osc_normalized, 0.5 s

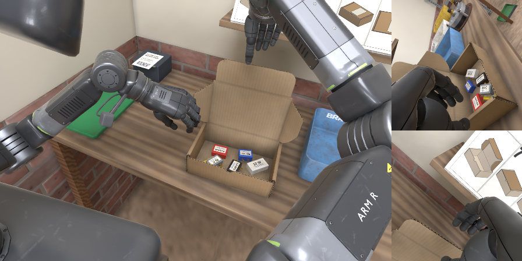R 611 -168 318, 8 0 -100, 100 -4 8, 50, tips 15 15 124, 21 79 126, 4 80 125, -12 80 122, -28 82 109. L 485 -36 147, 37 -19 -91, 4 98 -19, 26, tips 15 -26 125, 21 -67 125, 4 -67 125, -12 -68 122, -27 -70 109. Base. Camera -12 -194 614, 72 17 -68, 27 -96 4

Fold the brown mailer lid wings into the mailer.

[-0.010, 0.009, -0.255, -0.003, 0.003, -0.020, -0.03, 0.000, 0.000, 0.000, 0.000, 0.000, 0.000, 0.000, 0.000, 0.000, 0.000, 0.000, 0.000, 0.000, 0.000, 0.000, 0.080, -0.169, -0.468, 0.258, -0.175, -0.009, 0.46, 0.000, 0.000, 0.000, 0.000, 0.000, 0.000, 0.000, 0.000, 0.000, 0.000, 0.000, 0.000, 0.000, 0.000, 0.000, 0.000, 0.000, 0.000]
